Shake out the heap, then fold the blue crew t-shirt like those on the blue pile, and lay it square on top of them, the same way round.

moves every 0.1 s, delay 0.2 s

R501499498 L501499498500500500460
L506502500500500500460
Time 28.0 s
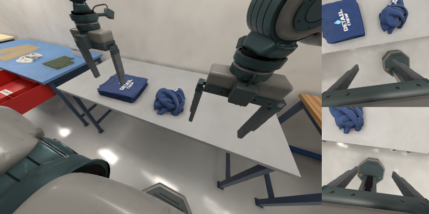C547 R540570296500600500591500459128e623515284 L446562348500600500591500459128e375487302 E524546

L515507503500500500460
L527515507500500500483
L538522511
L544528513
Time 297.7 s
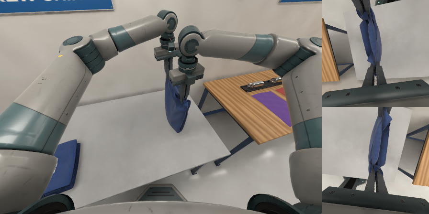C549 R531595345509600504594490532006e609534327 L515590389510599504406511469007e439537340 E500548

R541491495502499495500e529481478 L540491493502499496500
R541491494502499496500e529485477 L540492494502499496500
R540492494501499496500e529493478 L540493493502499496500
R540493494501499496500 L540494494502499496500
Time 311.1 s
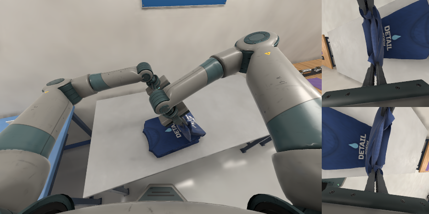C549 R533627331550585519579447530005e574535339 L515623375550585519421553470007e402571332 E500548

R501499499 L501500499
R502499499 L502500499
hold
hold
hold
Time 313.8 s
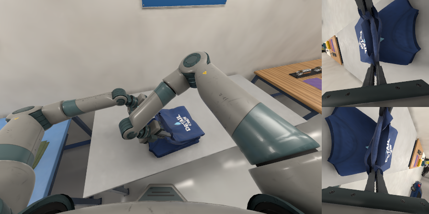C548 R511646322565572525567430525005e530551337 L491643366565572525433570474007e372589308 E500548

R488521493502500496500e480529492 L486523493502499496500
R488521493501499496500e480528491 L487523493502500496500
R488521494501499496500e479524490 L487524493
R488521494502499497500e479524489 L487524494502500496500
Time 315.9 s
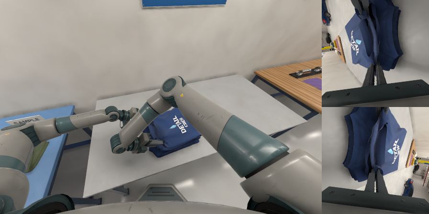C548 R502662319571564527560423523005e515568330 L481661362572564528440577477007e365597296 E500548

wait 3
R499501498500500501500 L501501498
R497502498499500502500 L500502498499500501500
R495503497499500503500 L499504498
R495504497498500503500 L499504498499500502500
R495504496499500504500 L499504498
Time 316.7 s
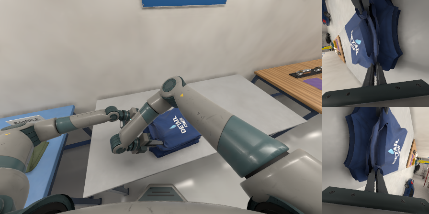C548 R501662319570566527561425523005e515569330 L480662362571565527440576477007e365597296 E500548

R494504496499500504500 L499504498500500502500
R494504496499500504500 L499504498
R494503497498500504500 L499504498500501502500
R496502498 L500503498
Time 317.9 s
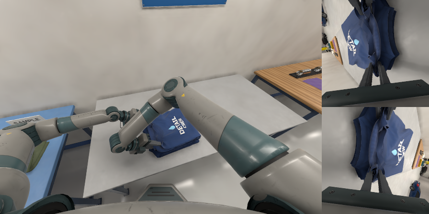C548 R498664317566571525566429526018e517569331 L479664361569567526437574477019e366597296 E500548

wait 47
R497500498500500501500 L496499497
R491500496500500502500 L491499495499499501500
R484500493500500503500 L484499492499499502500
R479499490499500504500 L479498490499499503500
R476499489499500505500 L476498489499500504500
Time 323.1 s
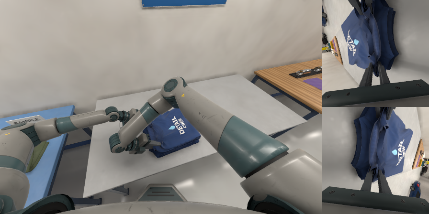C548 R496665317566571525567430526018e515570330 L478664360569567526437574476019e364596295 E500548

R474499489498500506500 L475499489498500504500
R474499489498500507500 L474499489498500505500
R474499489497500507500 L475499489498500505500
R475495489497500509500 L475495489497500507500
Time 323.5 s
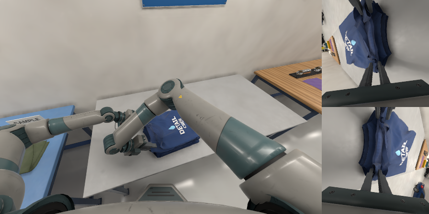C548 R488665314562575524570434526018e512570328 L470664358566570526434571475019e360592291 E500548

R478491490497500510500 L478491489496500509500
R483484492497500510500 L482483492496500509500
R488479494497500509500 L488478494497500509500
R492475496497500507500 L492475496497500508500
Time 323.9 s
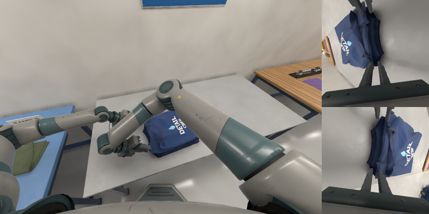C548 R480663311554581521576442529018e513569329 L462663354561576523429565472019e356588289 E500548

R494474497498500506500 L495474496498500507500
R497478498498500505500 L497477497498501505500
R498482498 L498482498
R500489498 L500489498499500502500
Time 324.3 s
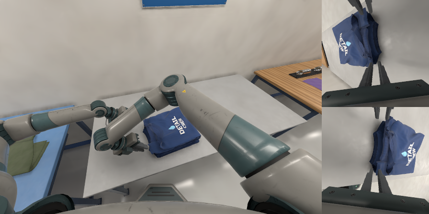C548 R477656309547586518581449530018e516564331 L459655353554582521424558470019e355583290 E500548

hold
hold
hold
hold
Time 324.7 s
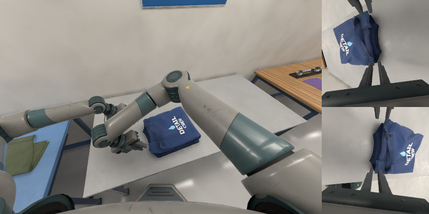C548 R477652309546587518582451531018e517562332 L458652353552583520423556470019e355581291 E500548

R506498502 L508499500
R513497506500500501500 L516499500500501501500e509500513
R522495510 L527499500
R529495514 L535499500499500502500
R534495516 L540500501499500502500
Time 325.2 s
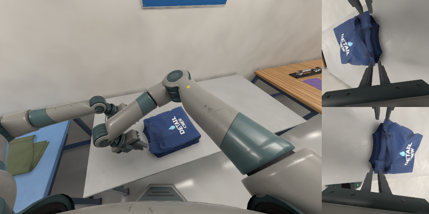C548 R479652310545587518582451531018e520561333 L461652353552583520422556470019e358582294 E500548

R536496517499500501500 L541500501499500503500
R537497517 L540500502499500503500
R537497517 L539500502499500503500
R538498517 L537501503499500503500
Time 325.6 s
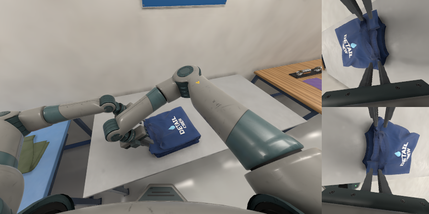C548 R488651316544588517582452531018e532559337 L473652354550585519421553470019e366585303 E500548

R538499517 L534501504
R539501517500500500500 L532502505500500502500
R538502517 L529504506
R538506516 L527507506
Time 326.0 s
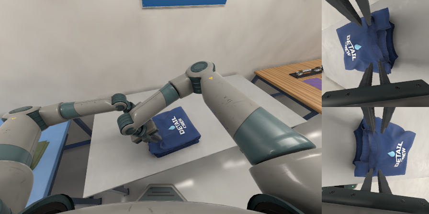C548 R500650321544588517582453531018e544557340 L484653355548586518420551469019e375588311 E500548

R535511515 L523510505
R526521510500500500500 L517517504
R515529505 L510522502
R507530501 L504523500
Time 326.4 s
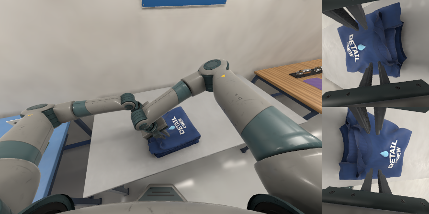C548 R512653327544588517583453531018e555558341 L492656357547587517419550469019e382591315 E500548

R502525499 L501518499
R501514499 L500511499
R501507499
hold
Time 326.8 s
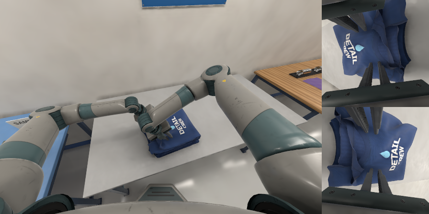C549 R514662328544588517583453531018e556564341 L493663358547587518419550469019e384594314 E500548

R501500499
hold
hold
hold
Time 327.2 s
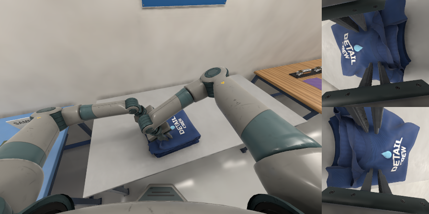C548 R514663328544588517583453531018e556564341 L493664358547587518419550469019e384595314 E500548

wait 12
R497499497 L499499498
R492500496e490501499 L496500497
R485500493e484501499 L492500495
R480501492 L488501494
R476501490 L486501493
R475500490 L485501493
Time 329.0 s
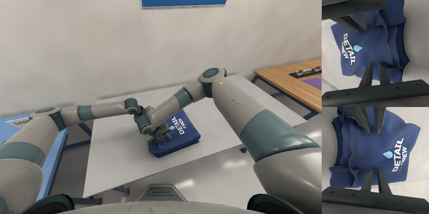C548 R511663327544588517583453531018e551565340 L492664357547587518419550469019e382595313 E500548

R475500489 L485501493
R477500489 L483500493
R476500489 L483500492
R476500490 L482500492
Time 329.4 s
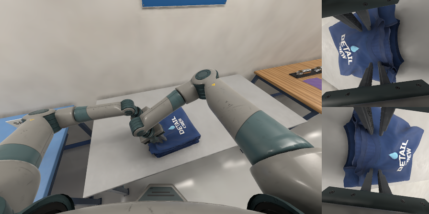C548 R503664324544588517583453531018e544567339 L487664355547587518419550469019e377594310 E500548

R475500489 L481500492
R476500489 L481499491
R476500489 L480499491
R476500489 L480499491
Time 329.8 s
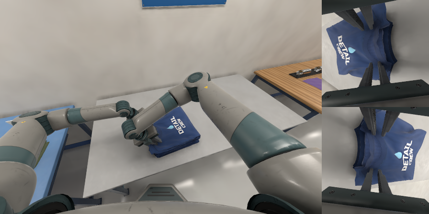C548 R495664321544588517583453531018e536569337 L481664353547586518419550469019e372592306 E500548

R476499489500500501500e477502493 L480499491
R476497489 L480497491
R479491491500500502500 L482492491499500501500
R482486492499500502500 L484487492499500502500
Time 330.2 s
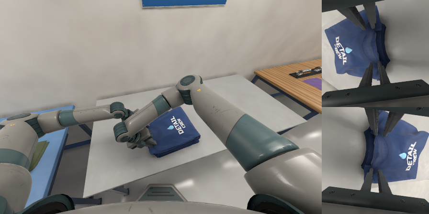C548 R487664318544588517583453531018e529570335 L474664350547587518419550469019e367591302 E500548

R486480493499500502500 L488482494
R488478494499500502500 L490479495499501503500
R491480495 L492481496
R494484496 L495484496
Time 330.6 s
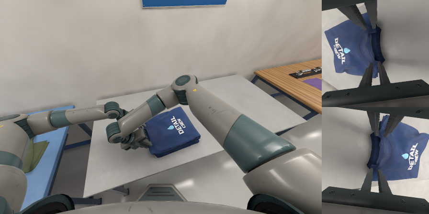C548 R481660315542589516583455532018e526568334 L469661348546587517418549469019e363587300 E500548

R498490497500500501500 L497491497500500501500
R499494499
hold
hold
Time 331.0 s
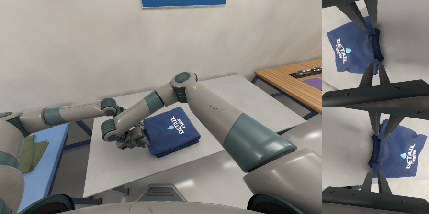C548 R479655314541590516584456532018e525565335 L467656347544588516417547469019e362584299 E500548

hold
hold
R510497501500500501500 L508496504500500501500
R519495503499500502500 L516493509499500502500
R532491507499500503500 L528489516499500503500
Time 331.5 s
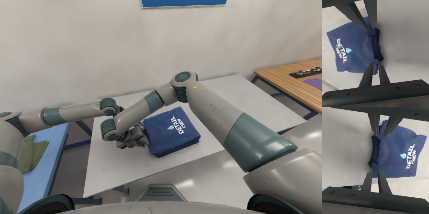C548 R479655315541590516584457532018e526565335 L467656348544588517417547469019e363584300 E500548

R542490510498500504500 L537487520498500505500
R548489512498500505500e557485514 L542486523498500505500
R550490512498500505500 L544487524498500506500
R550491512498500505500 L544488524498499506500e550492541
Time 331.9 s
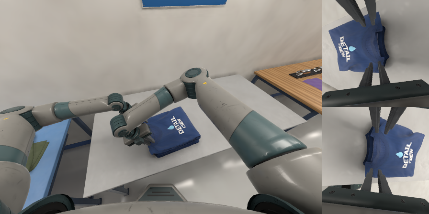C548 R491652318537592514586461533018e540562339 L477653354540590515415543468019e373584310 E500548

R550493512498500505500 L544490524499500506500
R551494512498500505500 L544493524499500506500
R551496512498500506500 L545495524499500506500
R551498512497500506500 L546498524498500506500
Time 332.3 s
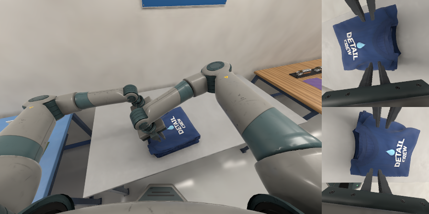C548 R506650322531594512588467534018e560558341 L490650362534593513413537467019e388582323 E500548

R551500513497500506500 L546499524498499505500
R551501513498500505500 L546500523498500505500
R551501513498500505500 L546500522499500505500
R551501513498500505500e566492480 L546500523499500505500
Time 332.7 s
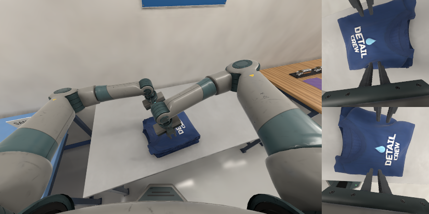C549 R522650326525596509590474535018e583556339 L505650370529595510411530466019e406581331 E500548

R550502513498501505500 L546501523499500505500e565494515
R550503513498501506500 L546503522499500505500
R549504512498500506500 L546504522499500506500
R548508512497500507500 L544507521499499507500
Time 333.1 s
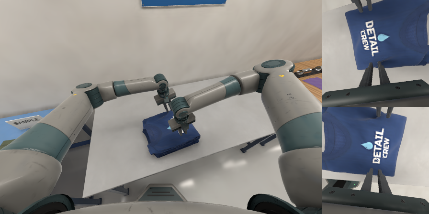C549 R538650331519598507592480535018e604553332 L519650377523597508409524466019e426579337 E500548

R544513512497500508500 L541513520498499508500
R533525510498500507500 L529525515
R521536506499500505500 L518536510499500504500
R509538502 L507538504500500502500
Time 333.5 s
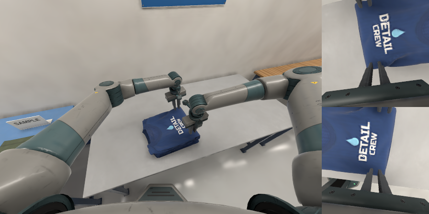C549 R552655335510599504593489535018e622555321 L532655384515599505408516465019e449578337 E500548

R502531501500500501500 L501532502
R500519500 L499520500
hold
hold
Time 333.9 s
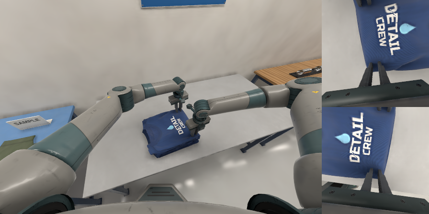C549 R555666336508600503593492536018e624562319 L535666386513599504407514465019e456584335 E500548

hold
hold
hold
hold
hold
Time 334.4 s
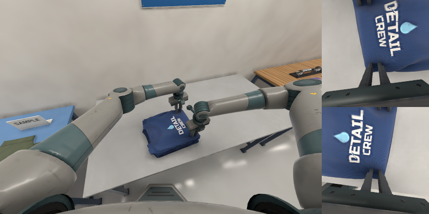C548 R555667336508600503593492535018e625563319 L535666386513599505408514465019e456584335 E500548

R498499499
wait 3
R498501499 L498501499
R498503499 L498502498
R498504499 L497503498
